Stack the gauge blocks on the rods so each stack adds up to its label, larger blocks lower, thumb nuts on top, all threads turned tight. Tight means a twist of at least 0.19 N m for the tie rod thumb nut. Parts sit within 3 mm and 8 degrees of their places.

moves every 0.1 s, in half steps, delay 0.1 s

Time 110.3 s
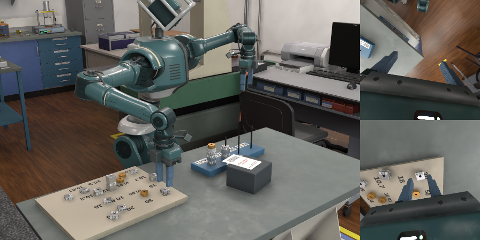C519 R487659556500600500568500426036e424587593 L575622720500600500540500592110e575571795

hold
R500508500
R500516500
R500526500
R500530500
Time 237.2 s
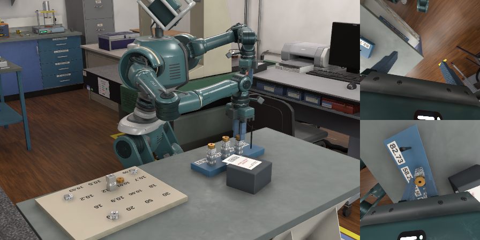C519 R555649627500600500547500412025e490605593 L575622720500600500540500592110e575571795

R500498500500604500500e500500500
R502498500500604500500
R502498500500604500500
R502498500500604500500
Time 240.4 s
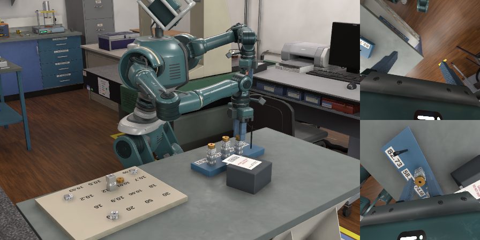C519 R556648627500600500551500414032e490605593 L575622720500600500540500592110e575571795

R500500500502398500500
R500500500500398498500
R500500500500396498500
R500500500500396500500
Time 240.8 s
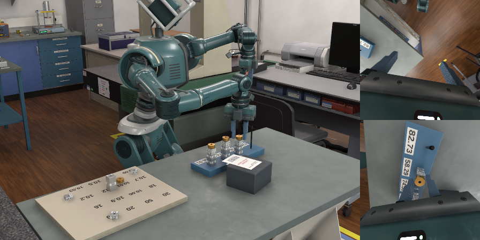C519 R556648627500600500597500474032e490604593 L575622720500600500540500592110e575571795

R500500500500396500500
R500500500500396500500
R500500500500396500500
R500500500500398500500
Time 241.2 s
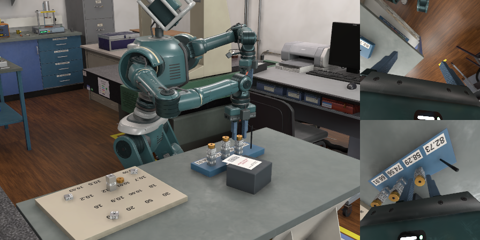C519 R556648627500600500586500550032e490603592 L575622720500600500540500592110e575571795

R500500500502398500500
R500500500502396500500
R500500500500402500496
R500500500500438500500
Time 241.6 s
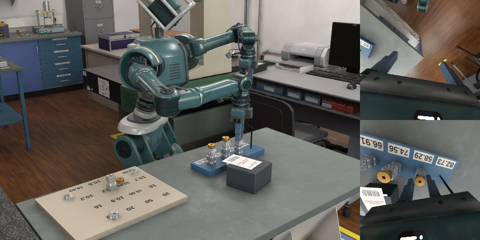C519 R556648627500600500526500596032e490602592 L575622720500600500540500592110e575571795

R500500500500478500490
R500500500500496500500
R500500500500498500500
hold
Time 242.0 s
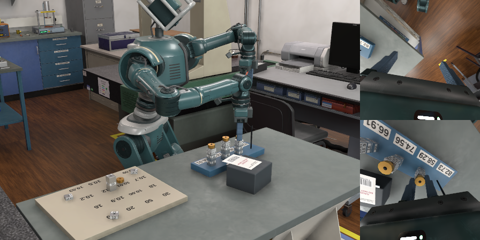C519 R556648627500600500508500600025e490601592 L575622720500600500540500592110e575571795

hold
R500500500500544500500e500492498
R500500500500586500500
R500500500498602500500
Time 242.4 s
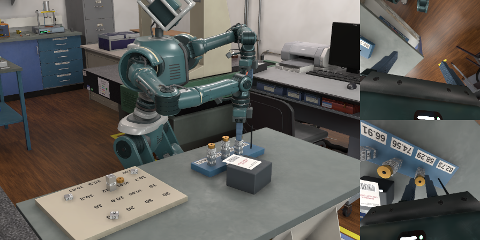C519 R556648627500600500529500596025e490601592 L575622720500600500540500592110e575571795

R500500500498604500500
R500500500500604500500
R500500500500604500500
R500500500500604500500
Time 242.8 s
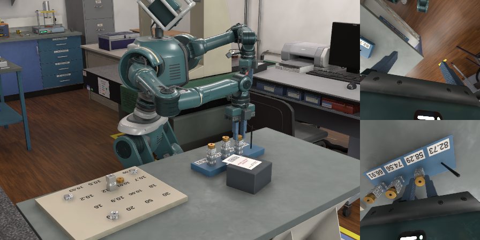C519 R556649627500600500588500547025e490602592 L575622720500600500540500592110e575571795

R500500500500604502500
R500500500500604502500
R500500500500604500500
R500498500498602500500
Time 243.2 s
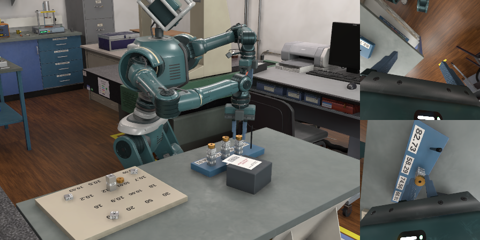C519 R556649627500600500596500471025e490603592 L575622720500600500540500592110e575571795

R500498500500602500500
R500498500500604500500
R500498500500604502500
R502498500500604502500
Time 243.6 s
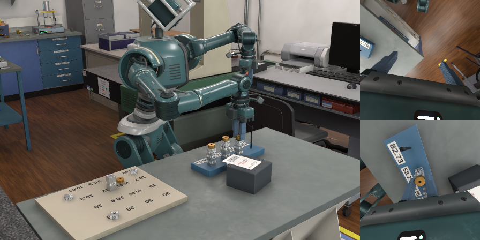C519 R555649627500600500548500412025e489605593 L575622720500600500540500592110e575571795

R502498500500604500500
R502498500500604500500
R502498500500604500500
R502498500498604500500
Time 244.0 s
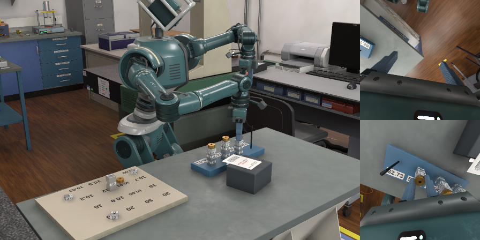C519 R555649627500600500472500404025e490607593 L575622720500600500540500592110e575571795

R502498500498604500500
R502498500500604500500
R502498500500604500500
R502498500500604500500
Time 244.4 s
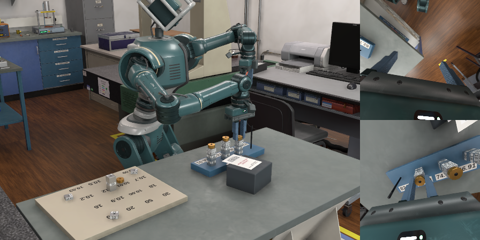C519 R556649627500600500412500452025e490608594 L575622720500600500540500592110e575571795

R502498500500604500500
R500498498498604500500e500502502
R500498498498604502500
R500498498500604502500
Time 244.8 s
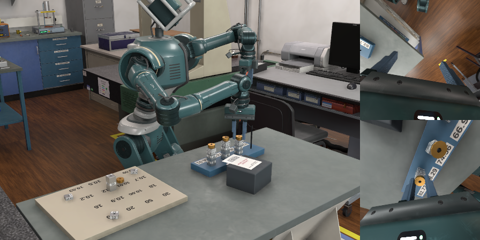C519 R556649627500600500404500528025e490610594 L575622720500600500540500592110e575571795

R500498498500598500508
R500498498500562500500
R500498500500516500510
R500498500500462500507
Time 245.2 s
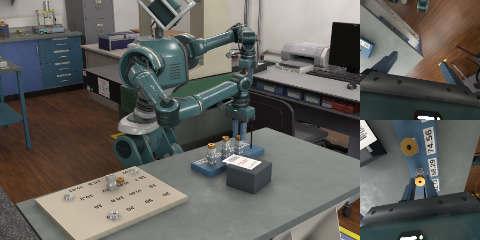C519 R556648627501600500434500575029e490612595 L575622720500600500540500592110e575571795

R500500500500418500500
R500502500500400500500
R500500500500396500500
R500500500500396500500
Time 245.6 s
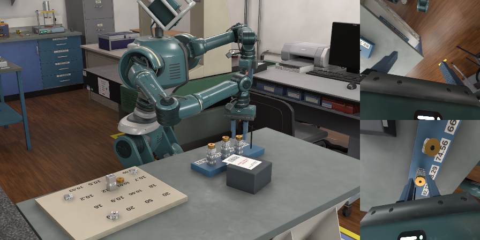C519 R556648627500600500403500525032e490610595 L575622720500600500540500592110e575571795

R500500500500396500500
R500500500500396498500
R500500500500396498500
R500500502500396500500
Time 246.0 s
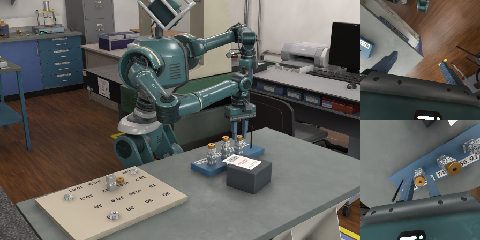C519 R556648627500600500414500449032e490608594 L575622720500600500540500592110e575571795

R500500502500398500500
R500500500500398500500
R500500498500396500500
R500500500502396500500
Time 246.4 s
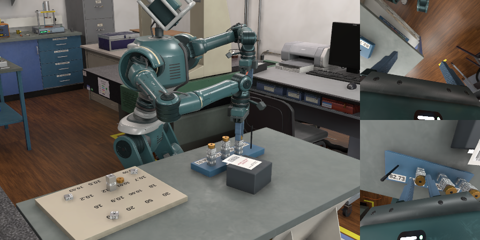C519 R556648627500600500475500403032e490607594 L575622720500600500540500592110e575571795

R500500500502396500500
R500500500500396498500
R500500500500396498500
R498500500500396500500
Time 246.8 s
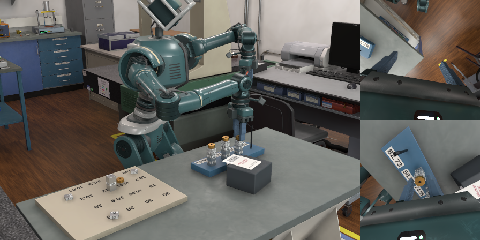C519 R556648627500600500551500414032e490605593 L575622720500600500540500592110e575571795

R500500500500398500500
R500500500500398500500
R500500500500396500500
R500500500502396500500
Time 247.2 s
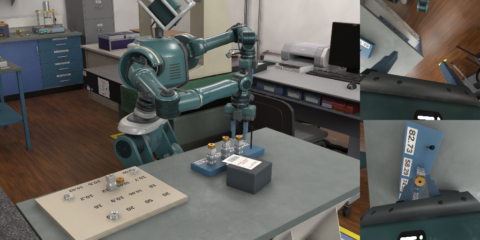C519 R556648627500600500597500474032e490604593 L575622720500600500540500592110e575571795

R500500500502396500500
R500500500500396500500
R500500500500396500500
R500500500500398500500
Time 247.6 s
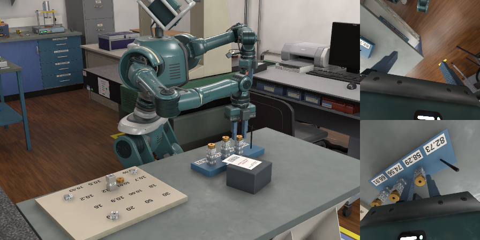C519 R556649627500600500586500550032e490602592 L575622720500600500540500592110e575571795

R500500500500398498500
R500500500500396500500
R500500500500402500496
R500500500500438500500
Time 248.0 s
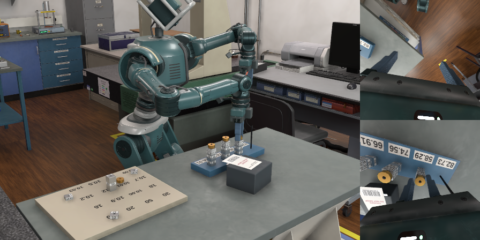C519 R556648627500600500526500596032e490601592 L575622720500600500540500592110e575571795

R500500500500478500489
R500500500500494500500
hold
hold
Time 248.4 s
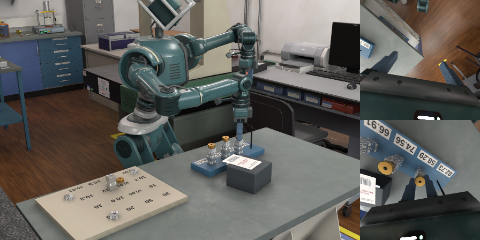C519 R556649627500600500507500600024e490601592 L575622720500600500540500592110e575571795

R500500500500544500490
R500500500500586500500
R500500500500602500500
R500500500500604500500e500500500
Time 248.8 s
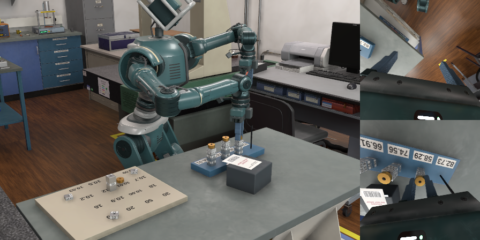C519 R556649627500600500546500589024e490602592 L575622720500600500540500592110e575571795

R500500500500604500500
R500498500500602500500
R500498500500602502500
R500498500500604502500
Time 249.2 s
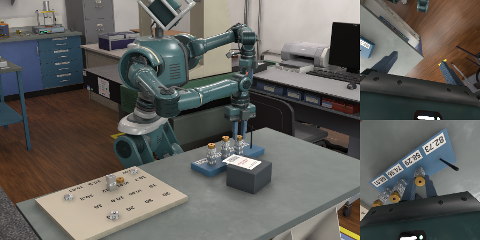C519 R556649627500600500595500530024e490602592 L575622720500600500540500592110e575571795

R500498500500604500500
R500498500498604500500
R500498500498604500500
R500498500500602500500
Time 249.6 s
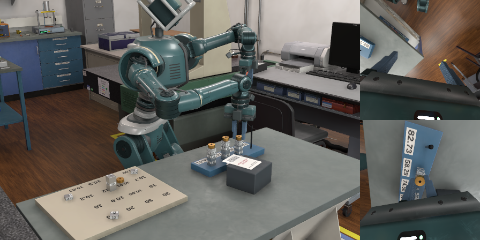C519 R556649627500600500589500454023e490604593 L575622720500600500540500592110e575571795

R500498500500602502500
R500498500500604502500
R500498500500604502500
R500498500500604502500e502502502
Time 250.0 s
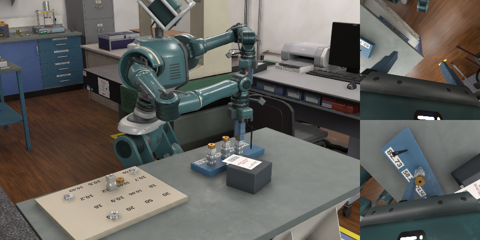C519 R556649627500600500531500405023e490606593 L575622720500600500540500592110e575571795

R500498500500604500500
R500498500500596500500
R500498500500560500500
hold
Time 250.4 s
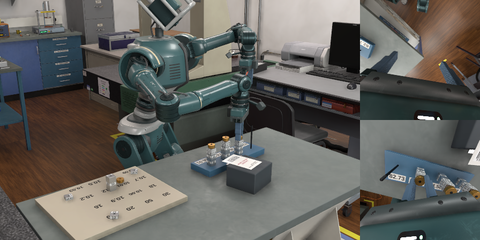C519 R556649627500600500461500408023e490607593 L575622720500600500540500592110e575571795

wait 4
R500496500
hold
hold
R502496500500526500500
R502496500500550502500
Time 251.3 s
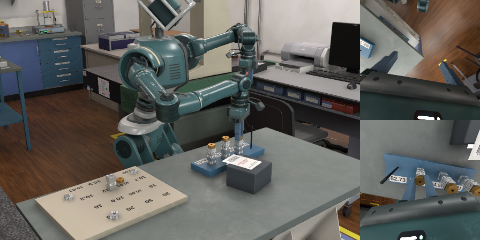C519 R556649627500600500455500411023e490607593 L575622720500600500540500592110e575571795

R502496500500560500500
R500496500500556500500
R500496500500536500500
hold
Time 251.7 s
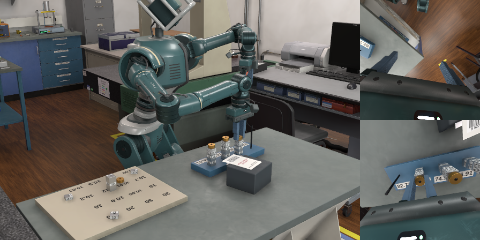C519 R556649627500600500424500435023e490608594 L575622720500600500540500592110e575571795

hold
R500496500500504500513
hold
R500496500
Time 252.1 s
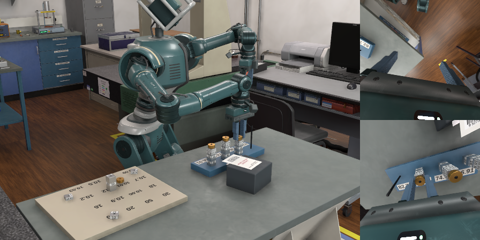C519 R556648627500600500422500437030e490608594 L575622720500600500540500592110e575571795

hold
R500500500
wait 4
R500502500
hold
R500502500
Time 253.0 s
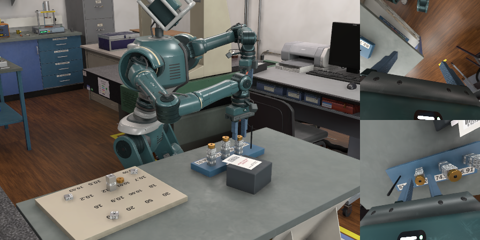C519 R556648627500600500422500438036e490608594 L575622720500600500540500592110e575571795

hold
hold
R500484500
R498466500e503478495
R493442495e500454490
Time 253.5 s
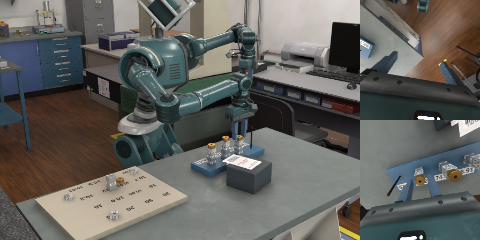C519 R556647627500600500422500438036e490607594 L575622720500600500540500592110e575571795

R483428487498498500500e490438484
R457438473498490500500e462442476
R432460460500482500500
R415484449502474500500
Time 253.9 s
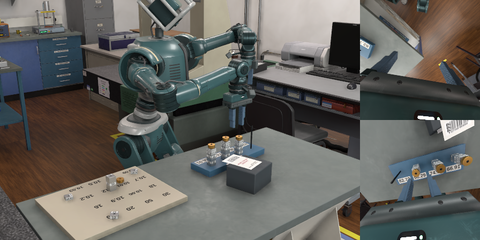C519 R551634624500600499424500435036e486596590 L575623720500600500540500592110e575572795

R408502445500466502500
R407512443500462502500
R407512443500462500500
R405512443500462500500
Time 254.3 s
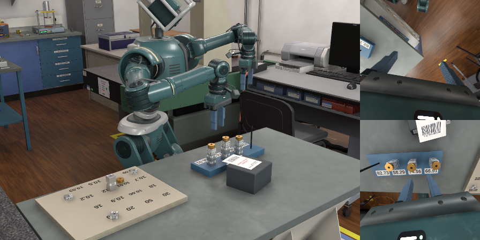C519 R531633613500600500442500419036e463594585 L575622720500600500540500592110e575571795

R406512445500462502500
R408512445500462502500
R408512445500462500500
R406512445500462500500
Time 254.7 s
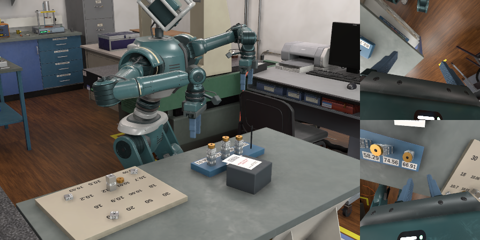C519 R510636601500600501467501406036e437590588 L575622720500600500540500592110e575571795

R406514445498462502500
R407512443498462502500
R407512443500462500500
R407512443500462500500
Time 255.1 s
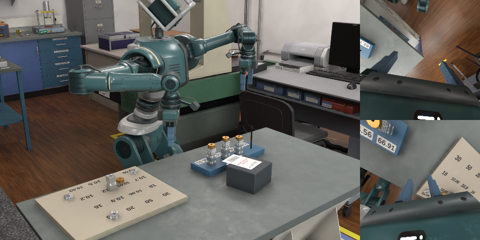C519 R490639589500600500495500400036e416583598 L575622720500600500540500592110e575571795

R405512443500462502500
R407512443500460502500e451488548
R408512445500460500500e459496544
R408514445500462500500
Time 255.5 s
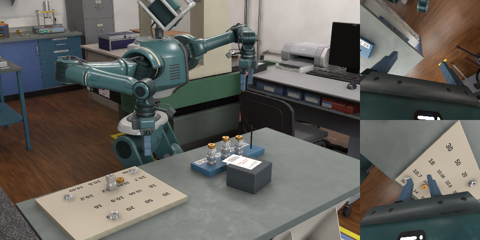C519 R469641576500600500523500403036e403578610 L575622720500600500540500592110e575571795

R408516445500462500500
R419518450500460500500
R434520460500462502500
R457520475498472502500
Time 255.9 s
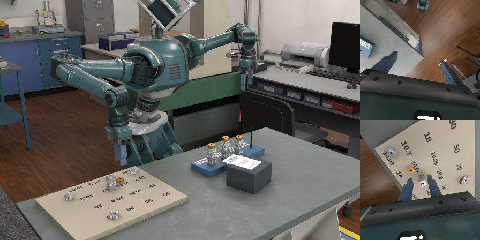C519 R449645565501600501550500413036e397576617 L575622720500600500540500592110e575571795

R477518487498482500500
R492510494500490500500e500510498
hold
hold
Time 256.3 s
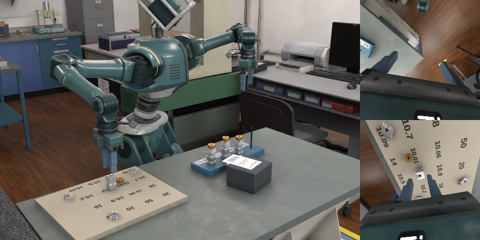C519 R443649561500600500563500422036e396577617 L575622720500600500540500592110e575571795

hold
hold
R500510500
R500524500
R500538500
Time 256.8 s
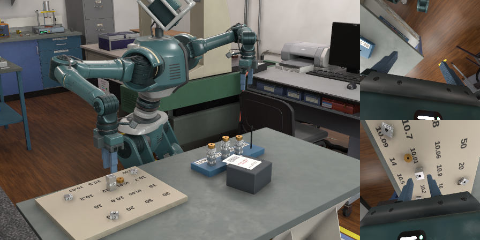C519 R443650561500600500563500422036e397578617 L575622720500600500540500592110e575571795

R500544500
R500536502
R500522500
hold
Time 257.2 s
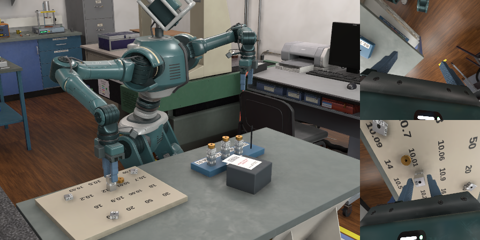C519 R443658561500600500563500422036e398578615 L575622720500600500540500592110e575571795

R500502500
R500500500500500500480
hold
R500502500
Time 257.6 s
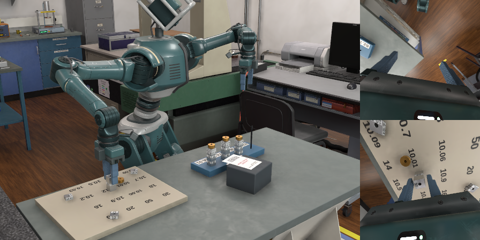C519 R443659561500600500563500422031e398579615 L575622720500600500540500592110e575571795

hold
hold
hold
R500488500
R502470502
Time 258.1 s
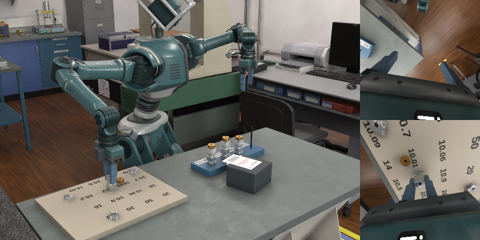C519 R443659561500600500563500422024e398579615 L575622720500600500540500592110e575571795

R512448508e490498512
R526434517
R550438530
R570452546500500500500
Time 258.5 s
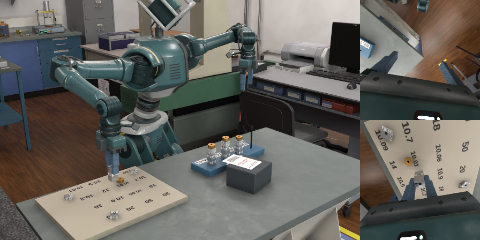C519 R445649563500600500563500422024e397578617 L575622720500600500540500592110e575571795

R584466553
R586474554500498500500e524506470
R586478554e527514465
R588478554
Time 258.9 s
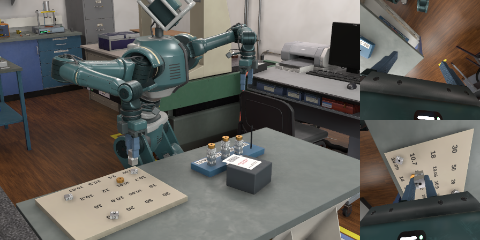C519 R463641573499600500563500423024e400577613 L575622720500600500540500592110e575571795

R588480556
R586480556
R586480554500498498500
R586478554
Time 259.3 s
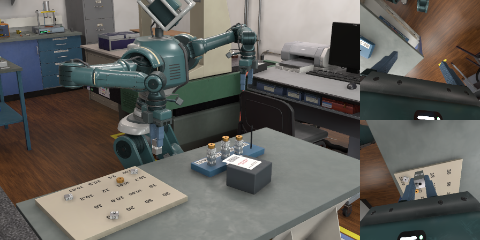C519 R482636585499600500564500423024e410580603 L575622720500600500540500592110e575571795

R588478554
R588478554
R588480554
R586480556
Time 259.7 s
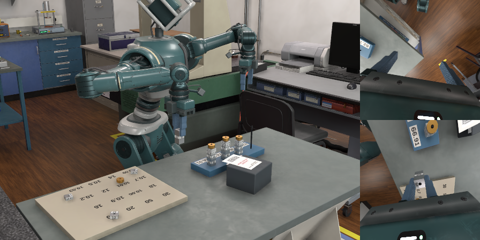C519 R501631597500600500565500424024e428587591 L575622720500600500540500592110e575571795

R586478556502498500500e615522472
R586478554
R588478554
R588480556
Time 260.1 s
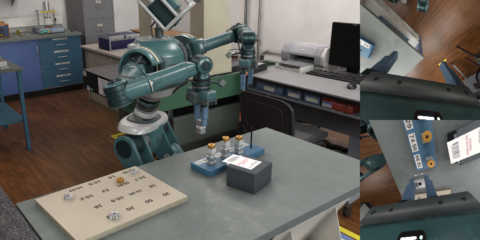C519 R521627609499600500565501424024e453592585 L575622720500600500540500592110e575571795

R588478556e609486510
R586480556500498498500e598462515
R586478556e590450525
R586478556e589456531
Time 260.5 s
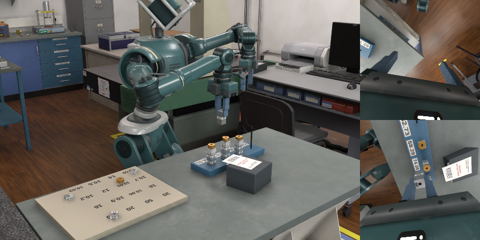C519 R540622621499600500566500425024e478589587 L575622720500600500540500592110e575571795

R586480556e587456540
R586484554e584470545
R576488548502498500500e574482545
R562496539
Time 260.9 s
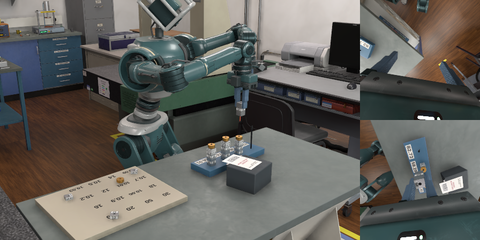C519 R559618633500600500566500425024e497581595 L575622720500600500540500592110e575571795

R541504526
R522508514
R507508505
hold
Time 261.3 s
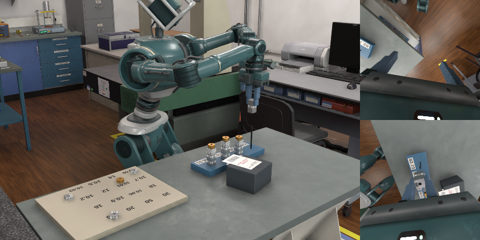C519 R569619640500600500566501425024e507580602 L575622720500600500540500592110e575571795

R500498500
hold
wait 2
R500510500
R500522500
